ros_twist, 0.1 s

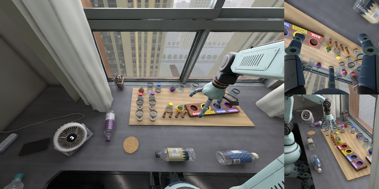R 376 -122 257, 0 0 -100, 0 100 0, 142, tips 0 -82 147, 71 41 147, -71 41 147. Base. Camera 55 213 691, 67 1 -74, 2 -100 0

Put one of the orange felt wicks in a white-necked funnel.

twist: {linear: {x: 0.000, y: 0.000, z: 0.000}, angular: {x: 0.00, y: 0.00, z: 0.00}}
gripper: {position: 0.142}
thumb: {thumb_x: 0.000, thumb_y: 0.000, thumb_z: 0.000}
index: {index_x: 0.000, index_y: 0.000, index_z: 0.000}
middle: {middle_x: 0.000, middle_y: 0.000, middle_z: 0.000}
cmd_vel: {linear: {x: 0.017, y: 0.127}, angular: {z: 0.04}}
